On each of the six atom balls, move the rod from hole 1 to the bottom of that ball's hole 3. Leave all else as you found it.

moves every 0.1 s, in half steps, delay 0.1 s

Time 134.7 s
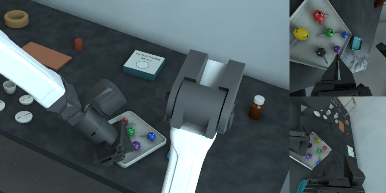C538 R516679478442541570533433566038 L511707463564577504577437490003

hold
L499504499500500500515
hold
L497504500
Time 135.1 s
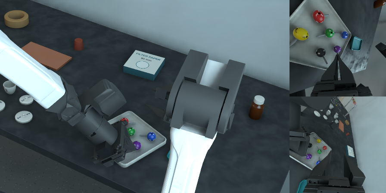C538 R516679478442541570533433566038 L512707463564576504576436490003

hold
hold
hold
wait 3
L493494499
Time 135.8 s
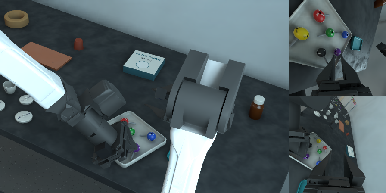C538 R516679478442541570533433566038 L511708463564576504576436490018

L484484499
L479476496
R497502494501498501500 L473474494494496500500
R486510474501488501500 L449482499472470504500
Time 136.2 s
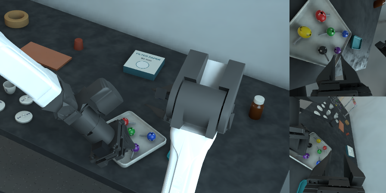C538 R516679478442541570533433566038 L509705463564576505576436490018

R476516455500478500500 L429490502451446506500
R480514462500482500500 L443494502456454506500
R491506480 L472498498
L490500499493494502500
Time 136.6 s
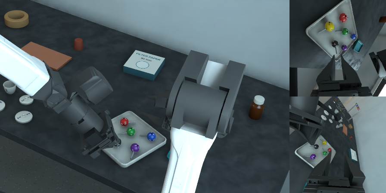C538 R513682472436541565527432569038 L499703463562579503576439523018

L496500499497498500500
hold
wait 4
L507506501
L513516507500502500500
